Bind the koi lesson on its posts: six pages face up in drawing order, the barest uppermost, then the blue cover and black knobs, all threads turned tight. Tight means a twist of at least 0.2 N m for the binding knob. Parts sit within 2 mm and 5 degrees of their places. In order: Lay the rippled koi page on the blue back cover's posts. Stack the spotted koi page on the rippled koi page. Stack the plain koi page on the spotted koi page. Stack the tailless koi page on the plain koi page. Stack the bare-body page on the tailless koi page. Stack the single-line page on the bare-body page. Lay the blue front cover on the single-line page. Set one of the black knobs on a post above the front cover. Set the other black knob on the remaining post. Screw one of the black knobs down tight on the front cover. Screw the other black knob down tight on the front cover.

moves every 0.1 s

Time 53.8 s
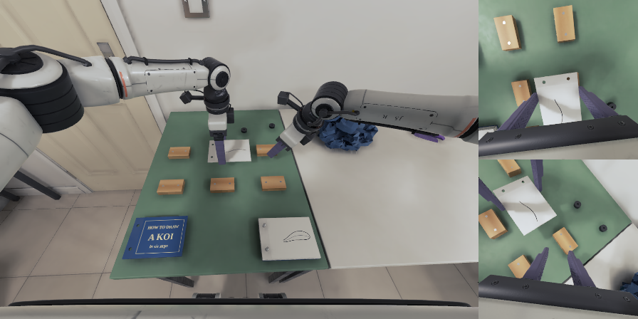C550 R531613357476591535569491571050e606537287 L486614352500600501496499600104e431530303 E500550

R504499554507516508500 L528501457499501500500
R504499553506516508500 L528502458
R504500553506516508500 L528502458
R504500554506515508500 L528501458e510492500
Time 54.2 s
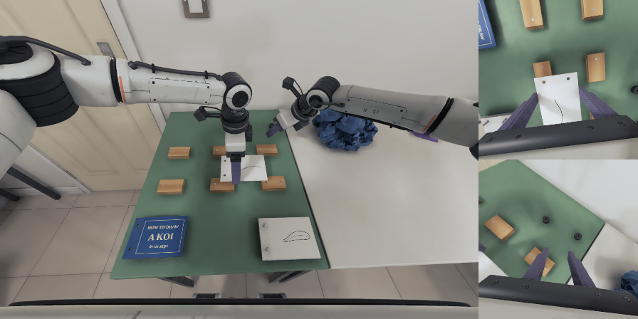C550 R533613381476584548585495552050e599542291 L498615333500600501497499600104e432527303 E500550

R504504551506515508500 L528501457
R504507548506514507500 L528502457
R503512542504508504500 L528502458
R502515534 L528501458e522495499
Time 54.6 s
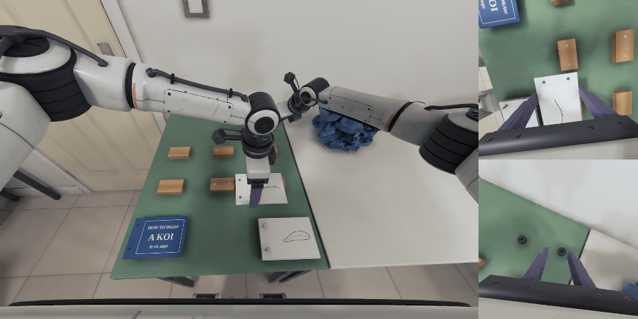C550 R536617401477579556593500538050e587548297 L510616315500600501497499600104e438525303 E500550

R501514523501501500500 L528501458
R500510514 L527501458
R499506507 L527501459
L526501460
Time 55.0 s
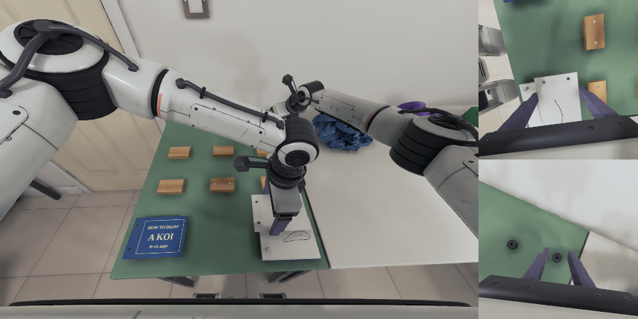C550 R536620406477579557593500537050e578552299 L522616296500600500497500600104e450524302 E500550

L523501465e526499495
L519501471e524497494
R500500500 L514501480
L509501486
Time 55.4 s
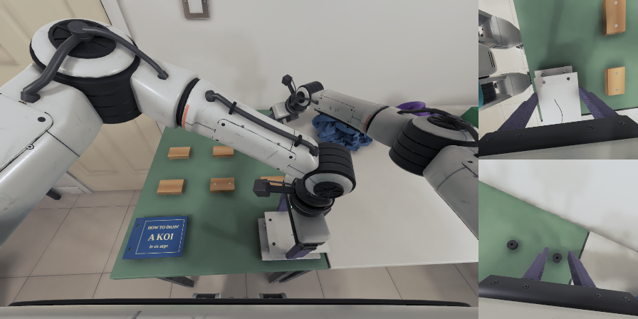C550 R536621406477579557593500537050e578552299 L529617285500600500497500600104e460523300 E500550

L504500493
hold
hold
L493500501
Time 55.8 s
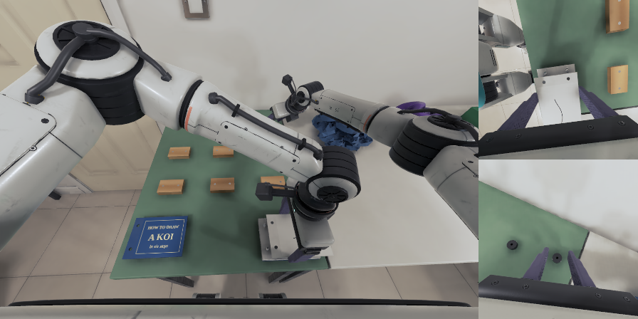C550 R536620406477579557593500537050e578552299 L530617284500600500497500600104e461524299 E500550

L486501501500501500500
L488504501
L494506501
L498508500
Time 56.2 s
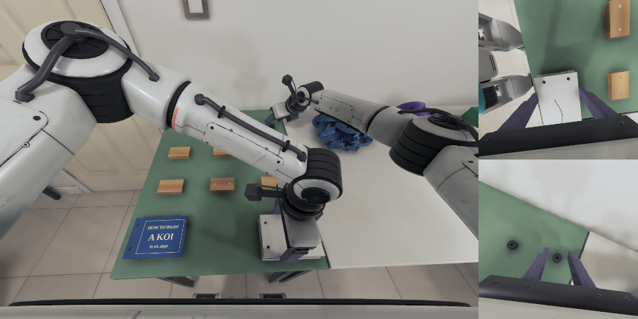C550 R536620406477579557593500537050e578552299 L526619284500600500498500600104e457524300 E500550

L499509500
L500511500
L500511500
L500507500
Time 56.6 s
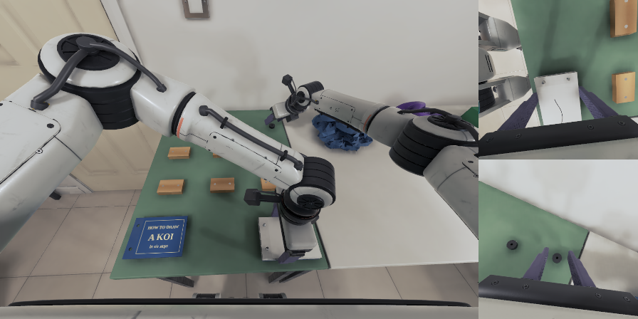C550 R536620406477579557593500537050e578552299 L525623284500600500498500600104e458527301 E500550

hold
hold
L500500500500500500524
hold
hold
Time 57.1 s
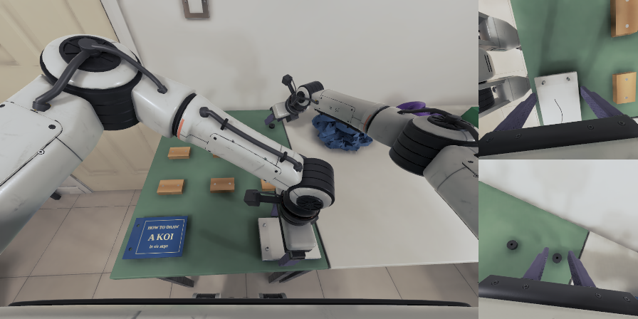C550 R536620406477579557593500537050e578552299 L525624284500600500498500600125e458527301 E500550

hold
L500498500
L500488500
L497478500
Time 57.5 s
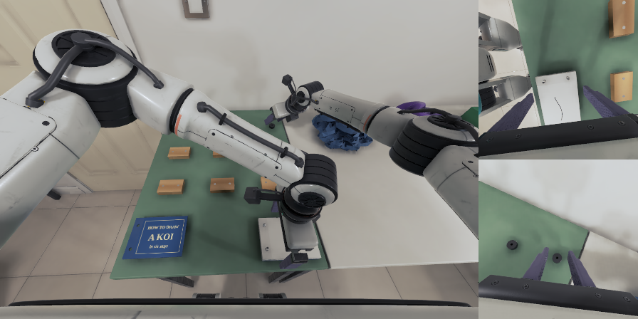C550 R536620406477579557593500537050e578552299 L525620284500600500498500600128e458526301 E500550

L482476500e480481501
L466480501e467479502
L455489500
L450497500499499500500
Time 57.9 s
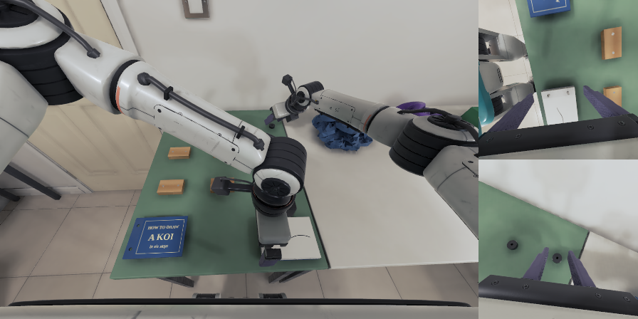C550 R536620406477579557593500537050e578552299 L510613284501600500498500600128e444518302 E500550

L448501500
L447502500e451493494
L447502500
L447501500
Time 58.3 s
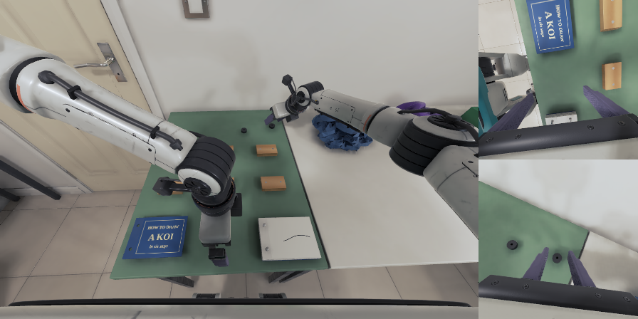C550 R536620406477579557593500537050e578552299 L486614284501600500497500600128e421516299 E500550

L447501500
L447502500500499501500
L447502500e448500471
L447502500e449500465
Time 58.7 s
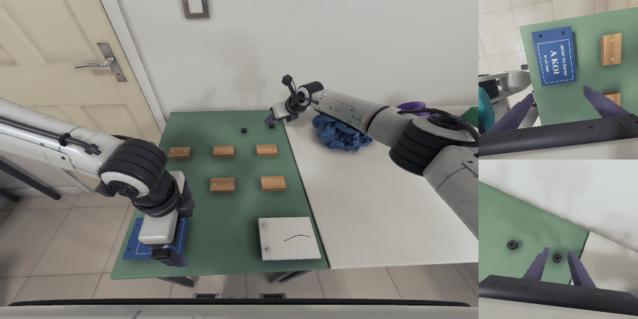C550 R536621406477579557593500537050e578552299 L463614285501600500496500600128e396517289 E500550

L449504500
L451507500e453517457
L457510500e460527459
L465512500e469529464
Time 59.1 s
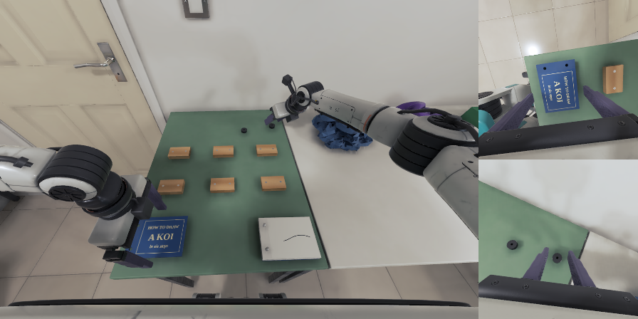C550 R536620406477579557593500537050e578552299 L443618284501600500496501600128e375524270 E500550

L475511500e480519474
L484508500e491512485
L492505501
hold
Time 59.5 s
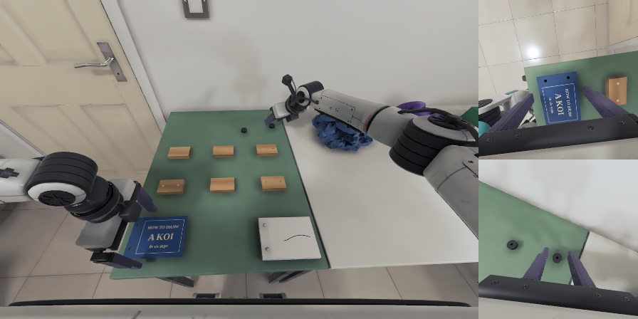C550 R536620406477579557593500537050e578552299 L437621285501600500496500600128e369530261 E500550

hold
hold
L500504500
L500508501
L500509501
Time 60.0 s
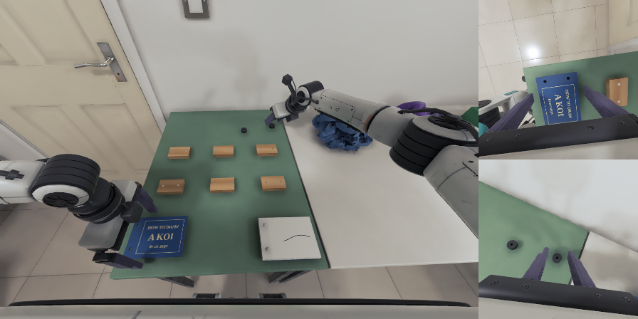C550 R536620406477579557593500537050e578552299 L437622285500600500496500600128e369530262 E500550

L500507501
hold
hold
L500500499501500500465
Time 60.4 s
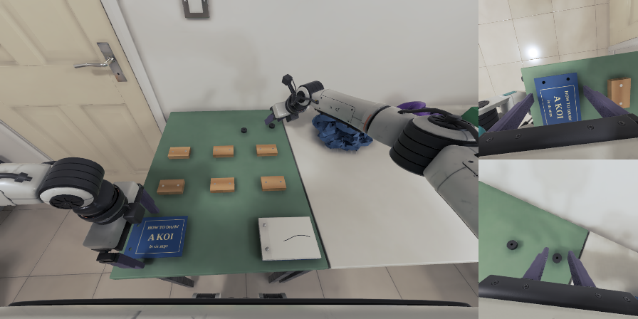C550 R536620406477579557593500537050e578552299 L437624285500600500496500600128e370531263 E500550

hold
L500500500
hold
hold
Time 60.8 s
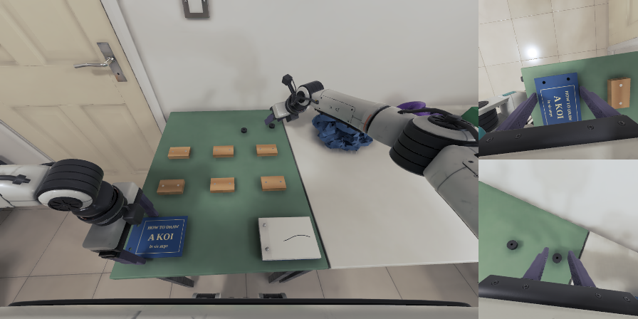C550 R536620406477579557593500537050e578552299 L437624285500600500496500600104e370531263 E500550

hold
L500498500
L501488500
L505478500
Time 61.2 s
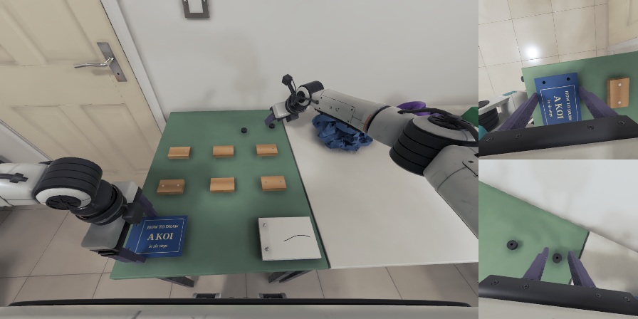C550 R536620406477579557593500537050e578552299 L437622285500600501496499600104e369530262 E500550

L521476500
L537481500
L548491500
L552499500e548490552
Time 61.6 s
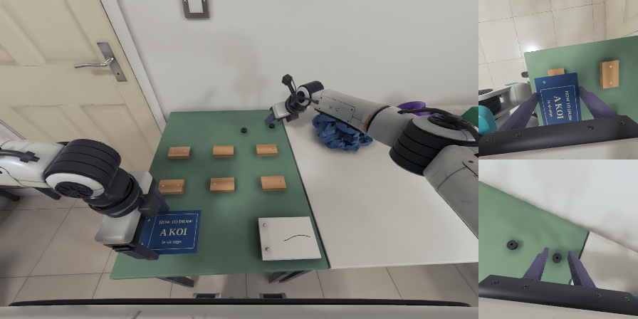C550 R536620406477579557593500537050e578552299 L451614285499600501496499600104e380525277 E500550

L554501500e555493548
L555502500e556498541
L555502500500501499500
L554502500
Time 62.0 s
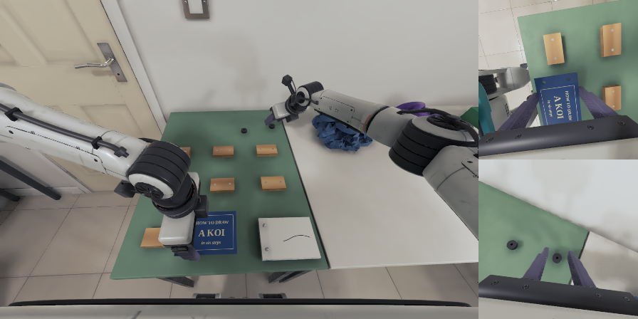C550 R536621406477579557593500537050e578552299 L475615285499600500497500600104e406524296 E500550

L554502500
L554502500
L554501501e554504510
L554501501e551504506
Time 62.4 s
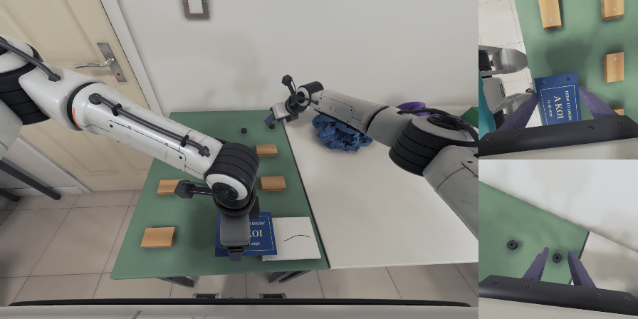C550 R536621406477579557593500537050e578552299 L499616284499600500497500600104e431526303 E500550

L553501501e549506502
L552502501e548506498
L546502501
L538501501
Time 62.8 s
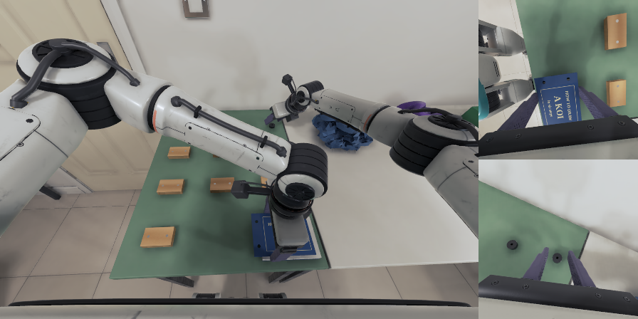C550 R536620406477579557593500537050e578552299 L522616284499600500497500600104e452528302 E500550

L527500501
L518500501
L509501501
hold
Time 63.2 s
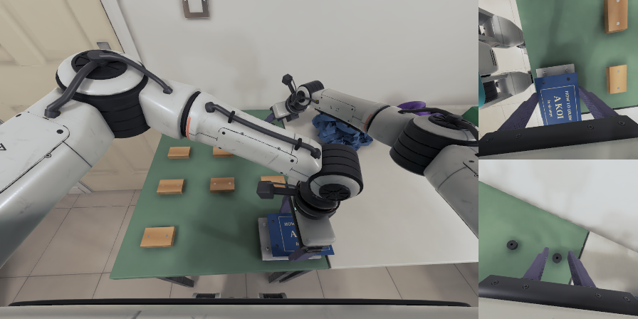C550 R536620406477579557593500537050e578552299 L530616284500600500497500600104e460530301 E500550

hold
hold
L492500500
R500501500 L485501500
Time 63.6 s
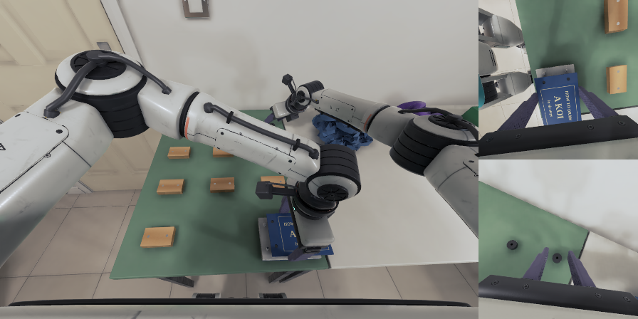C550 R536620406477579557593500537050e578552299 L529616284500600501497499600104e458530301 E500550

R500504500500502500500 L487503500499500499500
R500507500500505500500 L492505499
R500510500501506500500 L496507500
R500510500501507501500 L499508501
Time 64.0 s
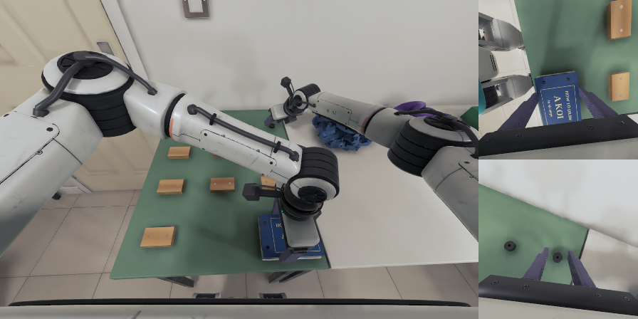C550 R536623406481579558595500532050e577553299 L525619284501600500497500600104e454531302 E500550

R500509500500506501500 L500510500
R500507500500504500500 L500510499
L501506500
R500501500500501500500 L500502500
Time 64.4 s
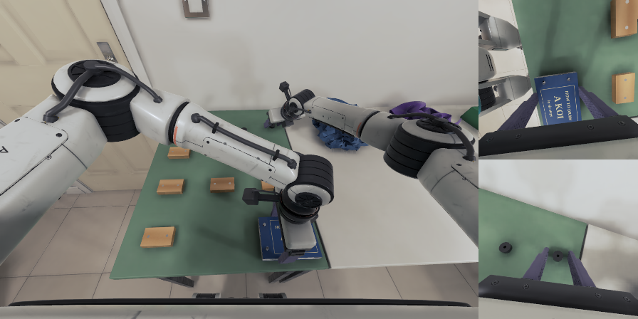C550 R536626406484579560597500525050e576554299 L525622284501600500497500600104e455533302 E500550

R500500500
L500500500
R500500500500500500464 L500500500500500500524
R500500500
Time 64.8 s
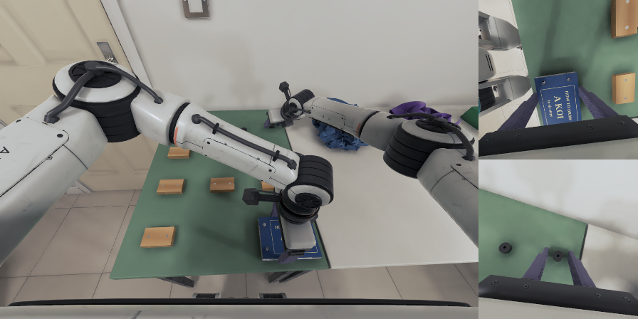C550 R536626406484579560597500525050e576554299 L525622284501600500497500600104e455533302 E500550

L500500500
hold
hold
hold
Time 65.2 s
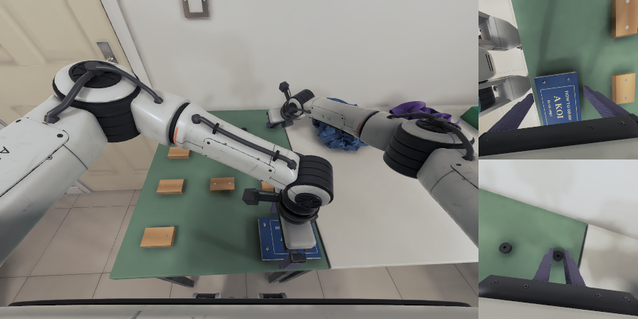C550 R536626406484579560597500525026e576554299 L525622284501600500497500600128e455534302 E500550

R500498500 L500498500
R500488500 L500488500e501490499
R500477499e508484501 L498479503501501501460
R499468492500498500500 L492478512502505502460
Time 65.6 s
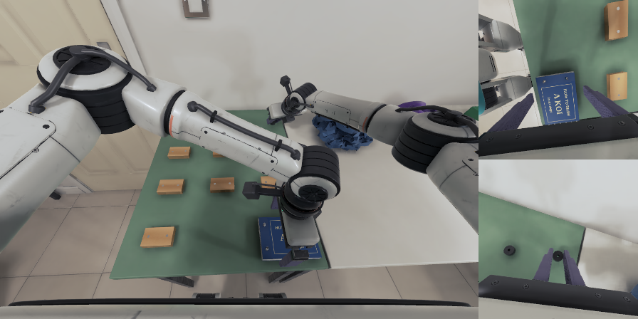C550 R536619405484578560597500525026e578551299 L524617285500600501499499600128e455530302 E500550

R498466484500495500500 L485483523503510502460
R496478472499489500500 L479491533504514503500
R494490463499484500500 L476498538505516504500
R494497457499482500500 L475501540506516504500
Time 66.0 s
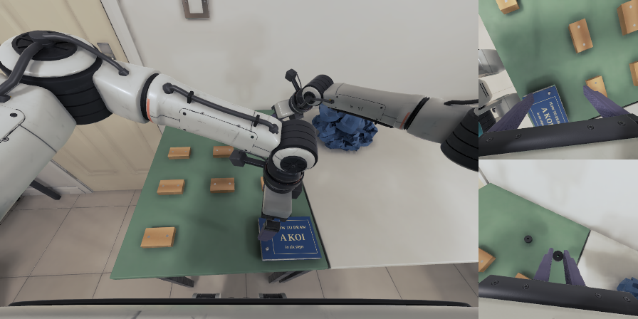C550 R534611392474578556591500542026e592544295 L515614300496600507521493598117e447526303 E500550

R493499454499481500500 L475502541507516504500
R493500452499481500500 L475502540506516505460
R493501452499481501500 L475501540506516505463e483493499
R493501452499481501500e525498481 L475501540506516504500
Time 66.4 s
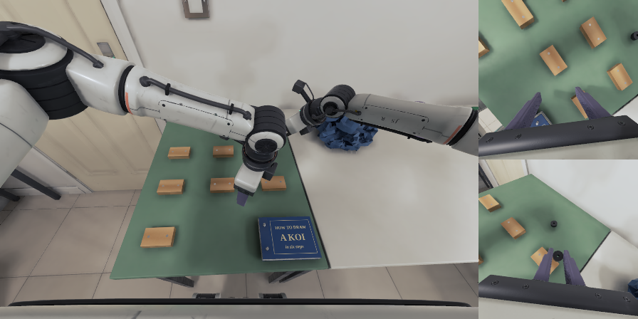C550 R531610371460579547576500565026e607544286 L504614318493598518545487588088e439524303 E500550

R493501452499481500500 L475501540506517504500
R493501452499481500500 L475501541506517504500
R494502451499481500500 L476502540506516504500
R494501451500481500500 L477502540506516504500
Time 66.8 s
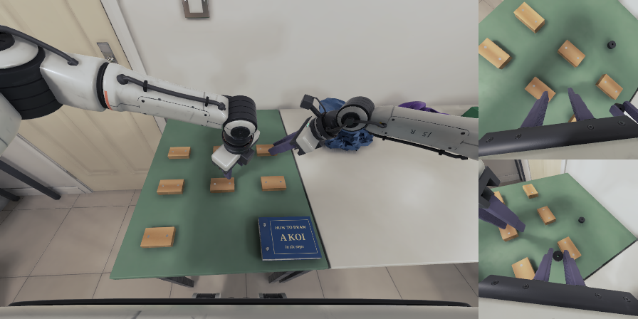C550 R528610350449579534555499584026e616544277 L493615336493596528567484573050e430524302 E500550

R494501451499481500500 L476501540506516504500e482497497
R494501452499481500500 L476501540506517504500
R494500452499481500500 L476500540507517504500
R495501451499482500500 L476501539506516504500
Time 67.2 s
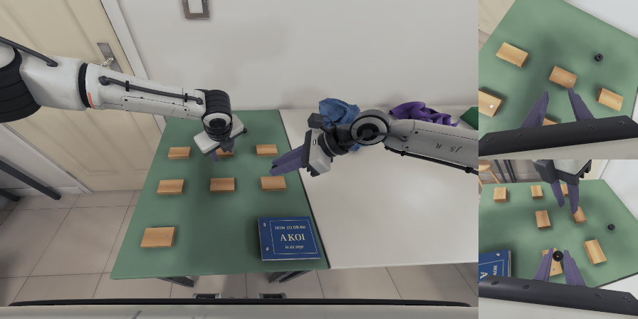C550 R526611329442579518529499596026e622544270 L483615354496592538584482552050e422524301 E500550

R495501451499482500500 L477501538506515504500
R495500452499481501500e508499488 L481501533505514503500
R496501452499481500500e507498490 L484500527504511503500
R496501451500482500500e506500490 L488500520503508502500
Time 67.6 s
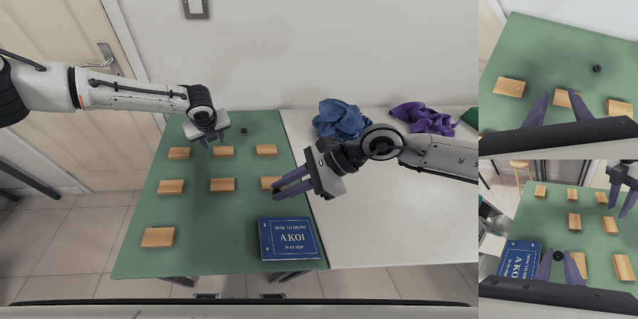C550 R524611307439579502502500600026e625544264 L475616367499590544593484533050e417526300 E500550

R496500451500482500500e504501492 L492501513503506501500
R496500453499482500500e503500495 L496500506
R497502455499483500500
R497504461499487500500
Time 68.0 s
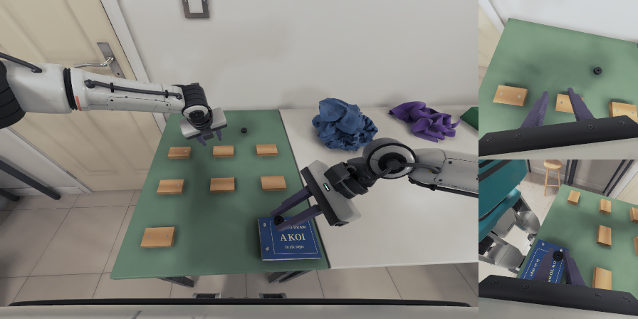C550 R522611287440579486476500597026e627544261 L473616370501589546594484529050e415527300 E500550

R498506467499492500500
R499506476500496500500
R499505485
R499503493
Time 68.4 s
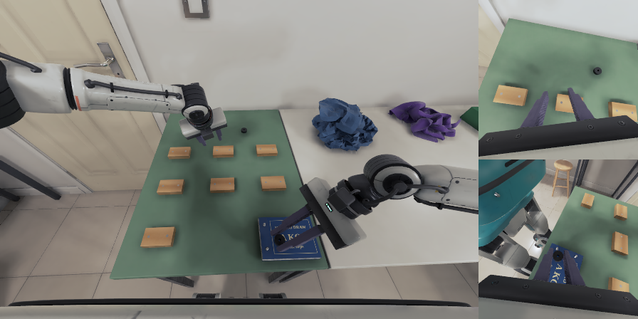C550 R521614278441579483471500596026e628546259 L473616370501589546594484530050e415527300 E500550

R499501497499500500500
hold
hold
R492501498
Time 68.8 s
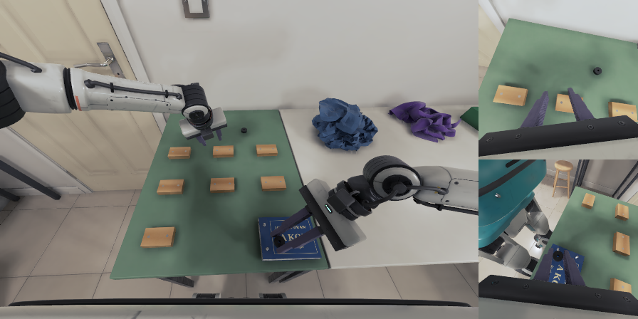C550 R521614277441579482471500596026e628546259 L473616370501589546594484530050e415527300 E500550

R484503495
R484504495
R489503496
R494505498
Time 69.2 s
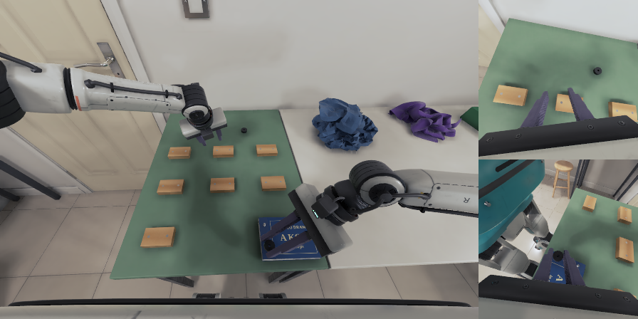C550 R515615275441579482471500596026e625548264 L473616370501589546594484530050e415527300 E500550

R498507499
R500508500
R500507501501500500500
R500504501
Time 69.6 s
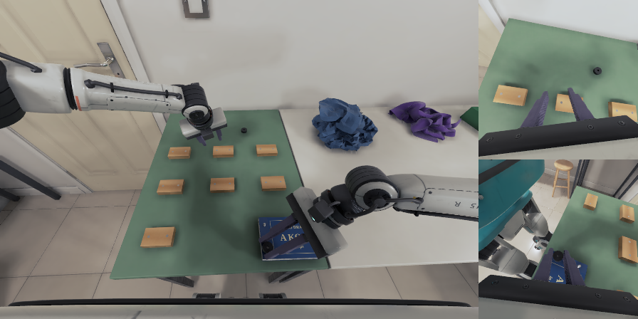C550 R515618275441579482471500596026e624549265 L473616370501589546594484530050e415527300 E500550

hold
hold
R500500500500500500500
hold
hold
hold
R500500500500500500518
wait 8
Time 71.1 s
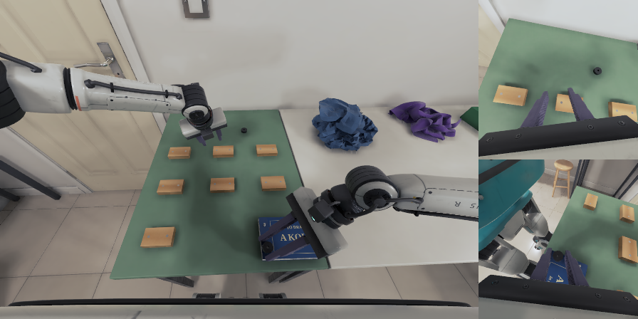C550 R515618275441579482471500596044e624549265 L473616370501589546594484530050e415527300 E500550

hold
R500496500 L502500502500501501500
R501487500 L506499506501505501500
R507482503500502500500 L511499510503509502500
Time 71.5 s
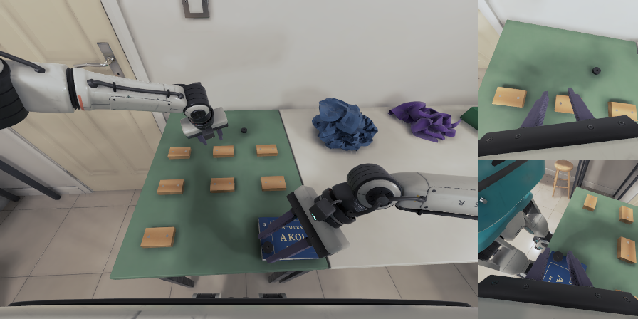C550 R515616275441579482471500596044e625548264 L474615371501588547595485526050e416527300 E500550

R521483507500506501500 L516498514504512503500
R535489510500510503500 L520497517505514503500
R541496512499512504500 L521496519506516504500
R540500512499511503500 L521497519506516504500
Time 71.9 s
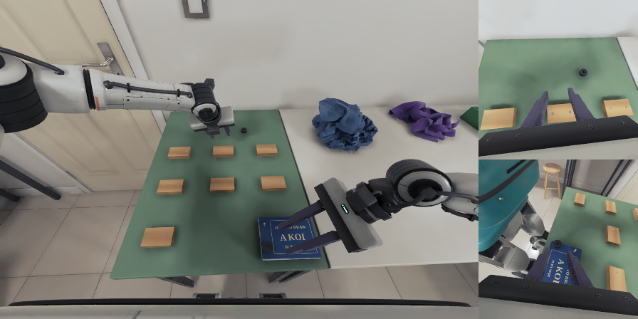C550 R528611279436577490485499599044e633543247 L482614378507585552599489505050e421529302 E500550

R535501512500509502500 L520498519505516503500
R528502509500508502500 L520498519505516503500
R520502506499506501500 L521499518506516504500
R513501504499503501500 L521501518506516504500
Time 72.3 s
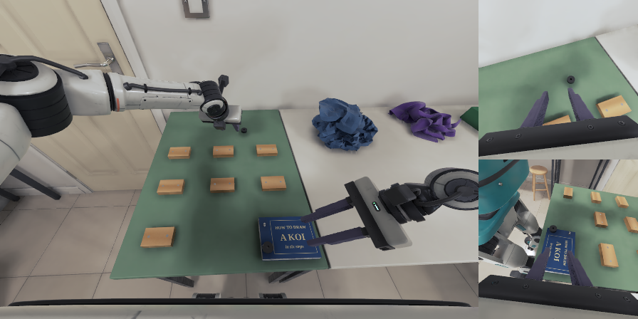C550 R541611283433575498497500600044e636540233 L492614386516582556598495480050e428532303 E500550

R506500502500501500500 L521503519505514503500
L521507519504511502500
L521511519502506501500
L519513517
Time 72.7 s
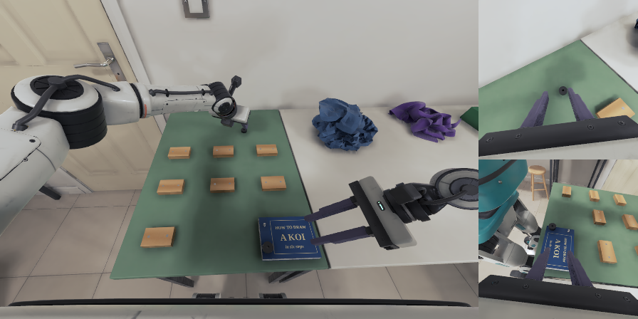C550 R542611284433575499498500600044e636539232 L501617395522580556593500464050e438540304 E500550

L514512512501500500500
L508508508
L503504504
hold
